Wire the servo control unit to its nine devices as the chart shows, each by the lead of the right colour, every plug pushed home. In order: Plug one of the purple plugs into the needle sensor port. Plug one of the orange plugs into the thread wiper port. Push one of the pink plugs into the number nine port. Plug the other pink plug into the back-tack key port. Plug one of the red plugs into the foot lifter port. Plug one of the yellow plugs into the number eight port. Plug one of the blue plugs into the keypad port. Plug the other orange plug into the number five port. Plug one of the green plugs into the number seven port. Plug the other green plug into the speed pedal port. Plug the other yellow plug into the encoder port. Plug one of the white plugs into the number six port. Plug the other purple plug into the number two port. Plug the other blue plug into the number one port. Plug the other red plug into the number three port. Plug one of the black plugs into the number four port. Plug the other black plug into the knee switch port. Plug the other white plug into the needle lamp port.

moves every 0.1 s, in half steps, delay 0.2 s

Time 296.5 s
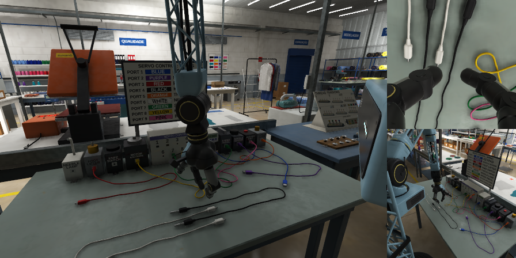C517 R513594380513599509452499588023t500476676i530625657m500522678r470625657e500411356

hold
R500500500
hold
R500502498t500498500m500502500
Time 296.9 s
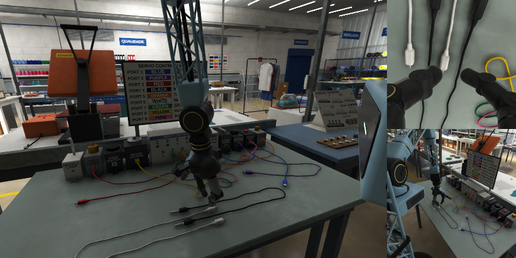C517 R513597379513599508453499588023t500476676i530625657m500522678r470625657e498414357

R501510494500500498500t500495500m500505500
R503518490498500498500t500491500m500508500
R503528490t500491500m500508500
R501532494m500506500
R501530496
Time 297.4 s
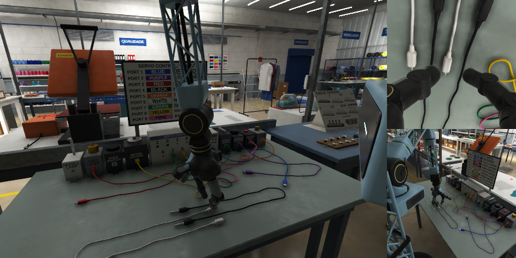C517 R514600377514599507453500588035t500470676i530625657m500528678r470625657e496417357

R500520498
R502510500500500500500
hold
hold
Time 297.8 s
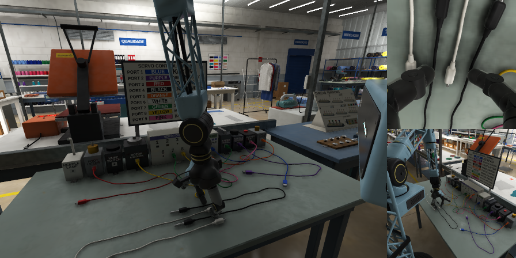C517 R514605376514599507453500588044t500465676i530625657m500532678r470625657e494422358

hold
Rt500504500m500497500
Rt500505500m500495500
Rt500505500
Rt500505500m500495500
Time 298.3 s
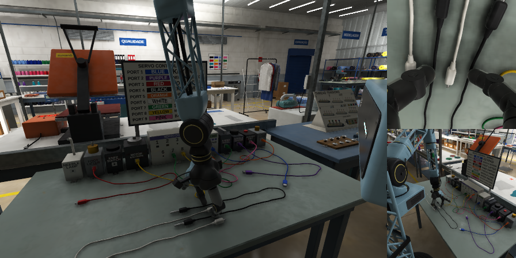C517 R514605376514599507453500588041t500467676i530625657m500531678r470625657e494422358

Rt500505500m500495500
Rt500505500m500495500
Rt500505500m500495500
Rt500505500m500495500
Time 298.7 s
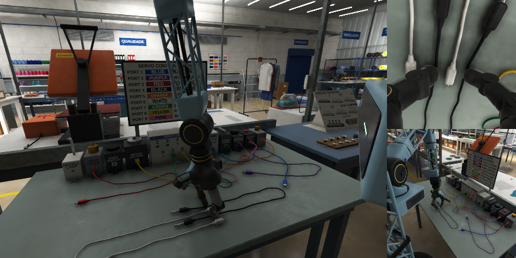C517 R514605376514599507453500588030t500472676i530625657m500525678r470625657e494422358

Rt500505500m500495500
Rt500505500m500495500
Rt500505500m500495500
Rt500506500m500495500
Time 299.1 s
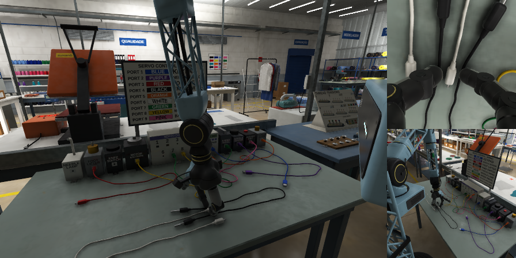C517 R514605376514599507453500588020t500477676i530625657m500520678r470625657e494422358

Rt500506500m500495500
Rt500506500m500495500
Rt500505498i500499501m500493497
Rt500516493i500494505m500476489r500496503
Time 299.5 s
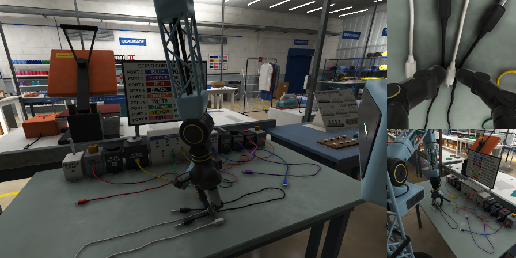C517 R514605376514599507453500588010t500481676i530625657m500515678r470625657e494422358

Rt500526487i500493506m500462478r500493506
Rt500529485i500492506m500459475r500492506
Ri500492506r500492506
Ri500492506r500492506
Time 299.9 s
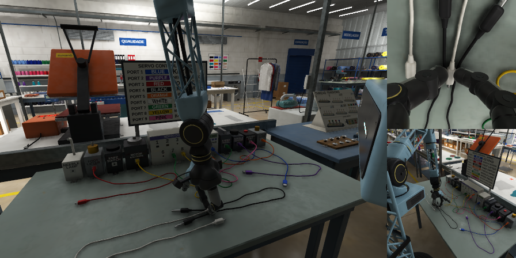C517 R514605376514599507453500588006t500484676i530618662m500513678r470619662e494422358

Ri500492505r500492505
Ri500492505r500492505
Ri500492505r500492505
Ri500492505r500492505
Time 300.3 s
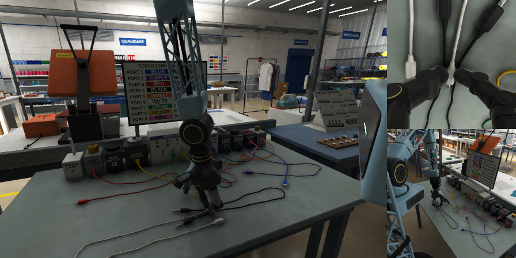C517 R514605376514599507453500588006t500484676i530609668m500513678r470610668e494422358

Ri500492505r500492505
Ri500492504r500492504
hold
hold
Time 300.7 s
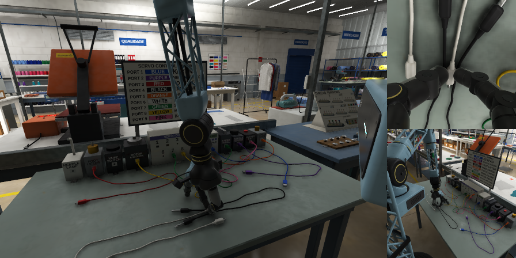C517 R514605376514599507453500588006t500484676i530599675m500513678r470600674e494422358

Ri500498501r500497501
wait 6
R500486500
R498468502
R493446511500494500500
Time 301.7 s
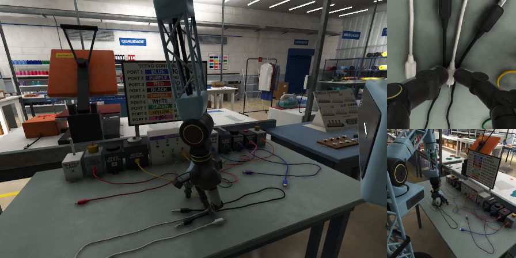C517 R514605376514599507453500588006t500484676i530595676m500513678r470594676e494422358

R488430520500486500500
R478418537500472500500
R466416555500460498500
R455434574500452498500
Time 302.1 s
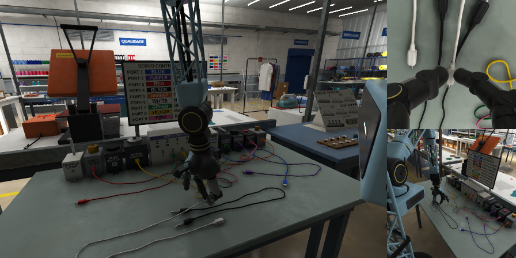C517 R512593379513599508447500585005t500484676i530595676m500513678r470594676e502408356

R446460587500446500500
R445482593500442500500
R445494593502442500500
R445500591502442500500e536518566
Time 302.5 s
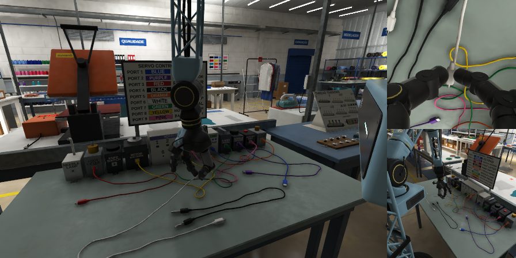C517 R504582392510599512423500564005t500484676i530595676m500513678r470594676e511401361

R444502589502442500500
R447500591500442502500
R447500591500442502500
R445506595502442502500
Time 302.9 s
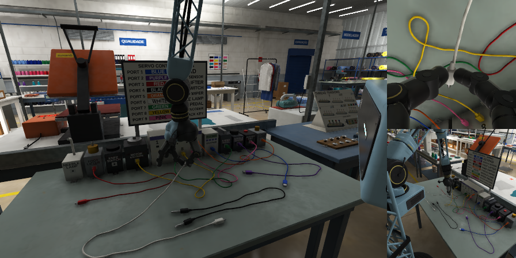C517 R491581414505599516402501521005t500484676i530595676m500513678r470594676e522405379

R441514596502444502500
R443530592500446502500
R446546585500452502500
R454558570500462502500
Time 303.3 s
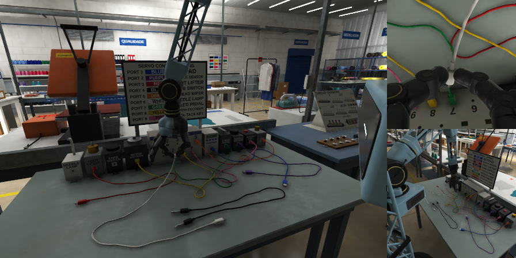C517 R480583431499599516401501485005t500484676i530595676m500513678r470594676e530413392

R460560553500474502500
R473546540502486502500
R482526532
R490510519
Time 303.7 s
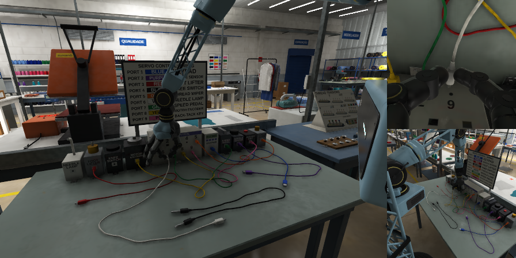C517 R470593446494599514409501458005t500484676i530595676m500513678r470594676e535431407

hold
R500502500500500502500
R500500498
hold
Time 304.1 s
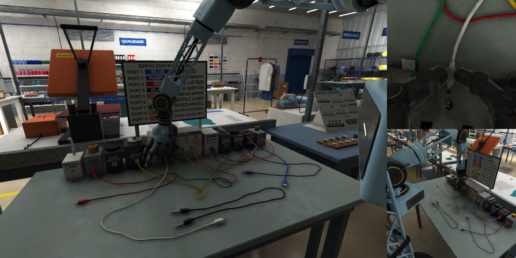C517 R468597451494599515410501456005t500484676i530595676m500513678r470594676e535436409

hold
Ri500508496r500508497
Ri500516491r500516491
Ri500516491r500516491
Ri500516490r500516490
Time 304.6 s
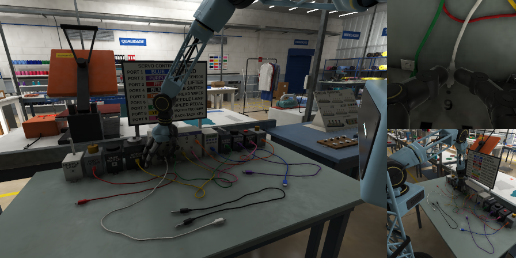C517 R468597451493599515410500456005t500484676i530599675m500513678r470599675e535436409

Ri500515489r500515489
Ri500513489r500514489
Ri500509492r500506495
Rr500506495
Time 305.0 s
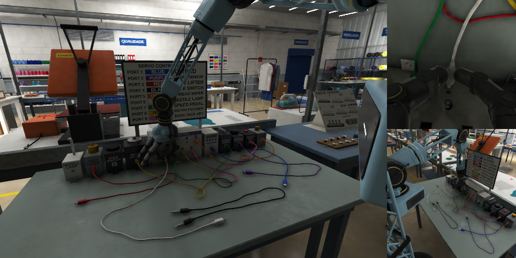C517 R468597451493599515410500456005t500484676i530617664m500513678r470618663e535436409

hold
hold
R499498504
R495498511500502500500
R492498515
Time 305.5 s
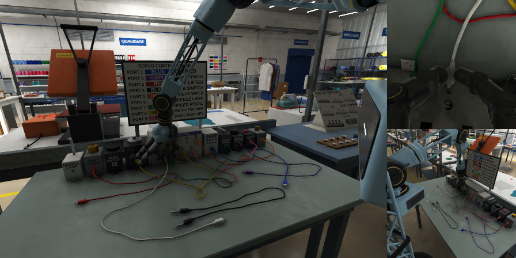C517 R468597451493599515410500456005t500484676i530626656m500513678r470624658e535436409

R492498517502502502500
R496498515
hold
R497500506500500500500
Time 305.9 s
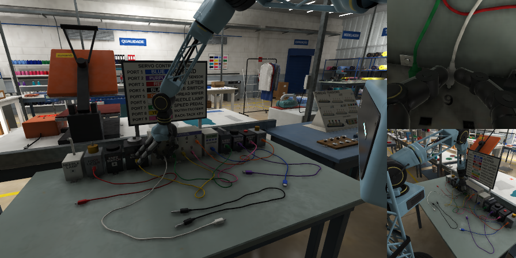C517 R466597453493599515410500457005t500484675i530626656m500513678r470624658e535437409

hold
hold
R497500508
R496500513502496500500
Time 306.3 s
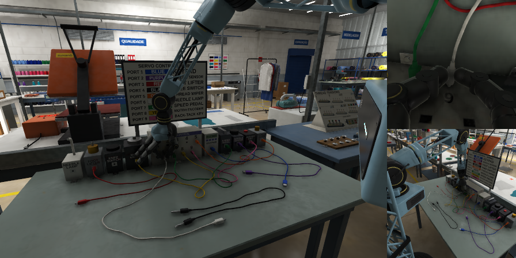C517 R466597454493599515410500457005t500484675i530626656m500513678r470624658e535438409

R494500517502492502500
R494500519502490502500
R494500519502492502500
hold
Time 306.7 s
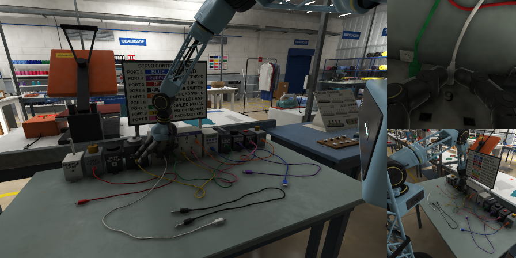C517 R466596455492599515412500453005t500484675i530626656m500513677r470624658e536439410

hold
R499496504t500521490m500468483r500502498
R501490494t500507497m500488495r500501499
R506476481t500499500m500499500r500501500
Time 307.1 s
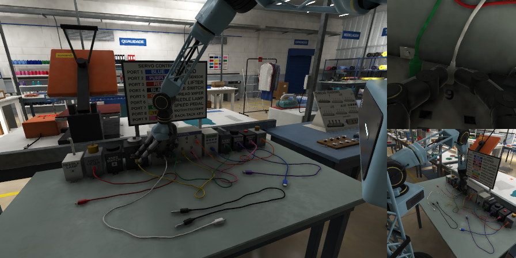C517 R466596455492598515413500451006t500484675i530626656m500513678r470624658e536438410

R514460464500496500500m500501500r500501500
R523454443500488500500t500496501m500505501
R532456430500482500500t500493501i500500501m500508501
R558464428500476498500t500491501m500510501
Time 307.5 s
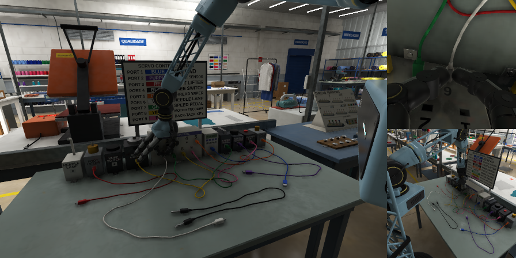C517 R469590449491598516414500448005t500484675i530626656m500513677r470625657e537429407

R589472441498470498500i500499501
R617484466498466498500m500505500r500502498
R629494486498462498500
R631500498498460498500
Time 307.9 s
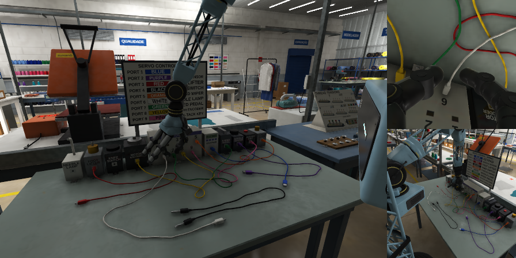C517 R485583437488598514427501432023t500476676i530624658m500522678r470623659e545414403

R631502502498458498500r500503497e626490539
R627502504498460498500e632498538
R623504503498460498500e618496526
R619502501500462498500e598492512
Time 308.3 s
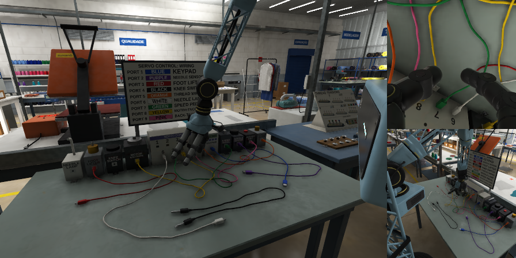C517 R512583436486599509450501413024t500475676i530623658m500523678r470622659e568411409

R617502502500464498500e592490507
R621502503500464500500e595494504
R624504505498466500500e601498502
R619510501498468498500e603508503
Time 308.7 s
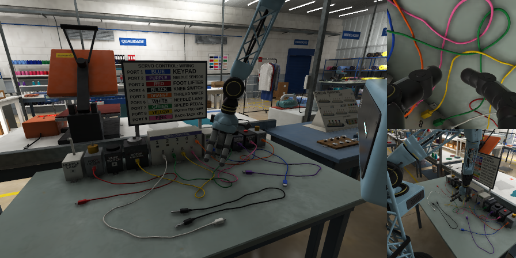C517 R533583436484599505472501404024t500475676i530623658m500523678r470622659e583409411

R609522499500472498500e602522508
R591538499500478498500e588536513
R566550498500484500500
R540550497500492500500
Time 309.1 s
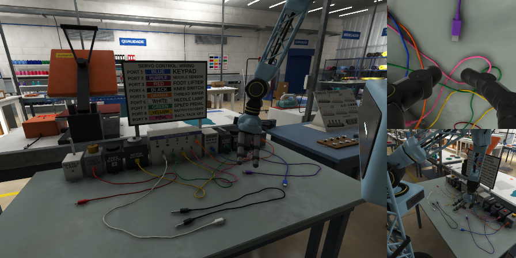C517 R557587437484599502494501400024t500475676i530623658m500523678r470622659e603410411

R520542498
R510528499
hold
R502502500
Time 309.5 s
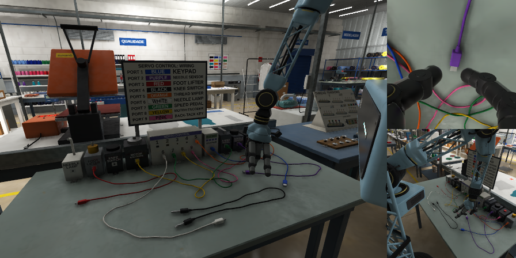C517 R565597436484599500499500400024t500475676i530623658m500523678r470622659e610419416

hold
hold
R501510494500498500500
R503522488500496498500
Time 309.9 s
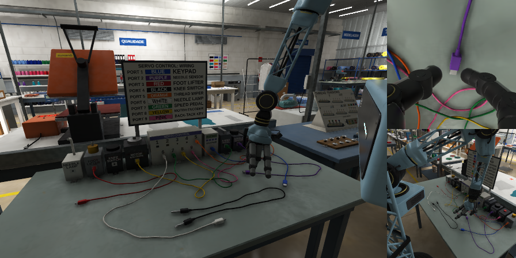C517 R565597436484599501499500400024t500475676i530623658m500523678r470622659e609419416

R501532488
R499536492500498500500
R501532496
R502522498
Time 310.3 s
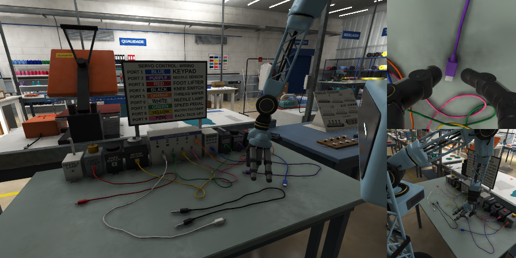C517 R565602434485599500501500400024t500475676i530623658m500523678r470622659e605421417

R500512500
hold
hold
R500502500t500502500m500499500r500503498
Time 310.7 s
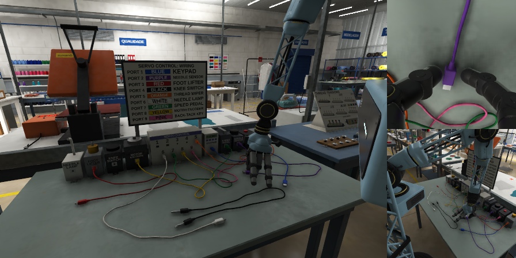C517 R565606434484599500501501400024t500476676i530623658m500523678r470622659e601425419

Rt500505500m500496500
hold
R500502498t500505500m500496500
Rt500505500m500496500
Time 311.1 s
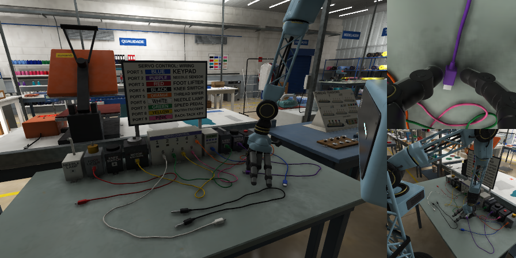C517 R565606434484599500501501400018t500478676i530623658m500520678r470624657e600425419

Rt500505500m500496500
R500502498t500502500m500495500
Rt500509496i500499500m500486494r500497503
Rt500519491i500496503m500471485r500493506
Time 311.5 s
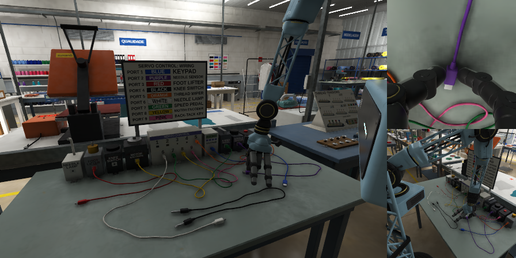C517 R565606434484599501501501400013t500481676i530623658m500518678r470624657e600425419

Rt500528485i500493506m500461476r500493506
Rt500527486i500494505m500463478r500492506
Ri500495504m500462478r500492506
Ri500495503r500492506
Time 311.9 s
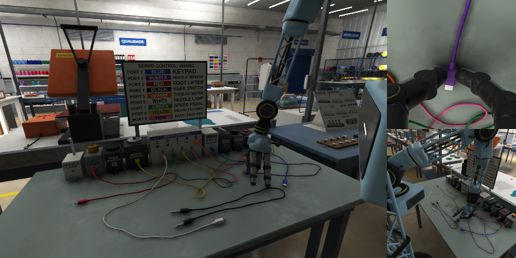C517 R565606434484599500501500400009t500483675i530614666m500515677r470617663e600425419

Ri500495503r500492505
Ri500497502r500492505
R500498500i500494504r500492505
R500486500r500492505
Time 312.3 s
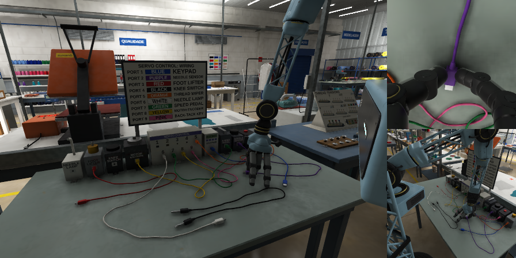C517 R565606434484599500501500400009t500483675i530609669m500515677r470608669e601425419

R498470500i500497502r500493504
R490450499500502500500
R482434500500508498500
R468418500500516500500
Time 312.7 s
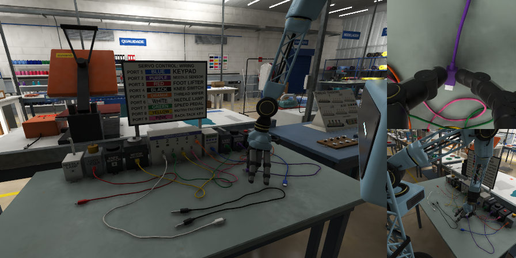C517 R565600434484599500501500400009t500483675i530605672m500515677r470599675e604420417

R454410504498522500500
R436418504498530500500r500498500
R418434506498534500500
R400458506500534500500r500498501
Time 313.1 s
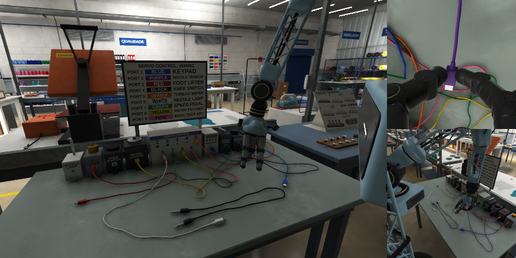C517 R556583435485599502485500401009t500483675i530605672m500515677r470598675e602407409

R396474507500536500500r500498501
R394486507500538500500
R394492509500538500500
R390496507500538500500
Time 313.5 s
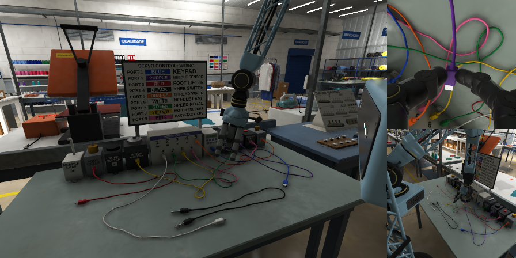C517 R538576436486599506463500407009t500483675i530605672m500515677r470596676e588402406

R390496507500540500500
R388496508500540500500
R388496508500538500500
R388498510502538500500
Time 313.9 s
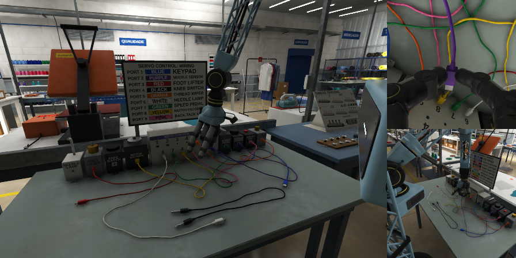C517 R515576438488599509438500422009t500483675i530605672m500515677r470595676e565402402

R389500512502536500500
R391508517500532500500
R398518527500530500500
R416528537502524500500
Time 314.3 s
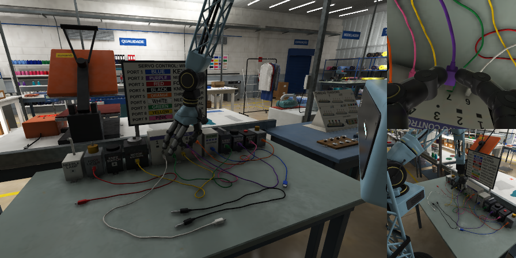C517 R492576440492599512419500441009t500483675i530605672m500515677r470595676e545405396

R434534540502516500500
R457528540
R474518535500502502500
R489508522
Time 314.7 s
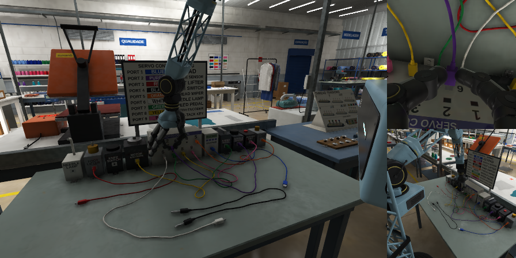C517 R476582448494599513411501455009t500483675i530605672m500515677r470595676e531416396

hold
hold
R502500502
Rt500527487i500506496m500463479r500505498
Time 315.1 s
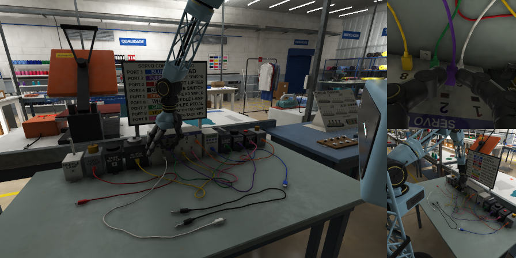C517 R473583451494599513411500455009t500483675i530605672m500515677r470595676e530421398

Ri500510493r500516491
Ri500511492r500516491
Ri500510492r500516490
Ri500511491r500515489
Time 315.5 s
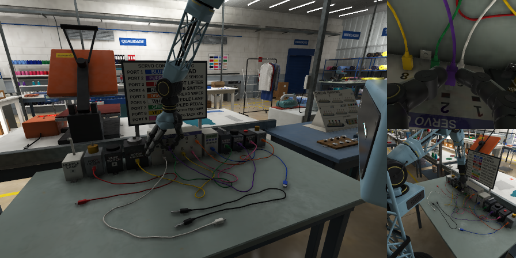C517 R473584451493599513411500455009t500483675i530611668m500515677r470604672e530421399

Ri500511491r500514489
Rr500511491
hold
hold
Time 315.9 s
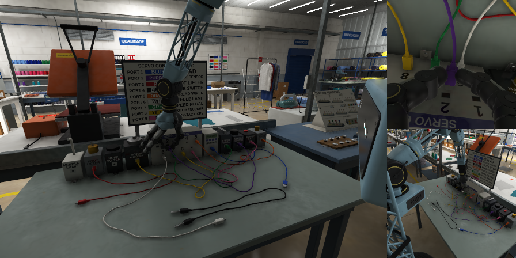C517 R473584451493599513411500455009t500483675i530625657m500515677r470622659e530421398

hold
R500498500502502498500
R499496504507502493500
R495496509509500491500
R493496511509500493500
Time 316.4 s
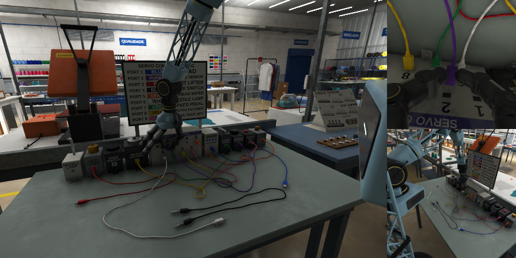C517 R474583452495599515410502456009t500483675i530625656m500515677r470626655e528421397

R496496515505500495500
R498498514
R497500512
hold
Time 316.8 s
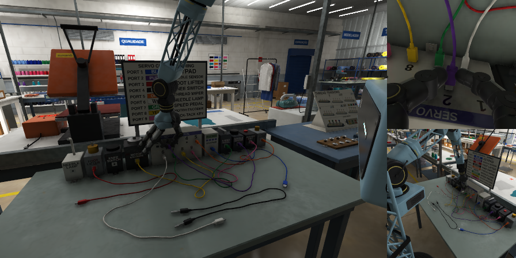C517 R473583455499598518411508456007t500484675i530625656m500514677r470626655e524422394

Ri500502498
hold
hold
hold
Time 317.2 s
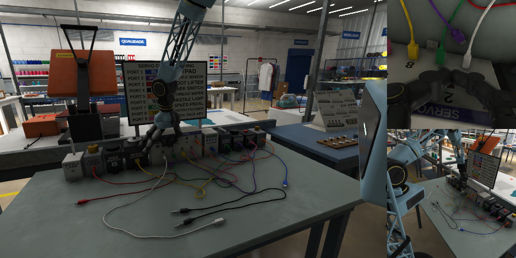C517 R472583456499598519411508456000t500489673i530625656m500506673r470626655e524422394

hold
hold
hold
R506498485t500489503i500499500m500513505r500498502
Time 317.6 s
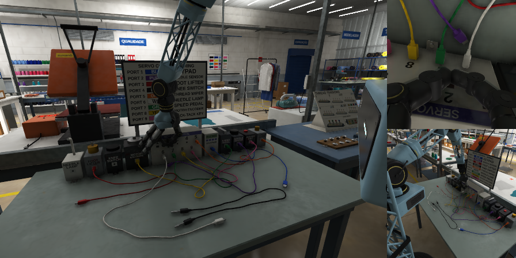C517 R472583456499598519411508456000t500489673i530625656m500506673r470626655e524422394

R516496470500498500500t500487503m500516505
R531496458498488500500i500501499
R545498456496474500500i500505496m500509502
R555502459492458501500i500505496
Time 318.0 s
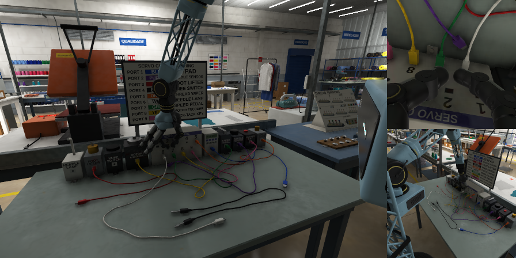C517 R475582450498598518412507453015t500480675i530621660m500519678r470625657e525419392

R558504463490446499500t500499500i500502498
R559508469490440499500m500499500
R557512471490438499500m500499500
R556522477490448497500t500501500i500502498
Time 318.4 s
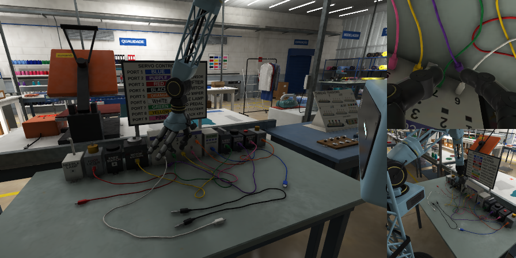C517 R487583442493599511434504425021t500477676i530623658m500521678r470625657e539414399

R547532486492460497500
R526540499494478499500
R507536509i500503497
R499522508
